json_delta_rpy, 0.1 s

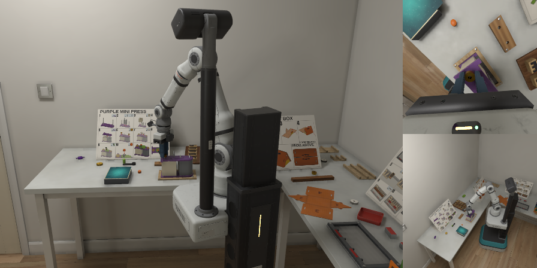R 436 168 118, 0 0 -100, 63 -77 0, 23. Base. Camera -1053 566 711, 88 -36 -30, -37 -93 1

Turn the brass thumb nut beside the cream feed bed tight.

{"arm": {"grip": 0.00}}
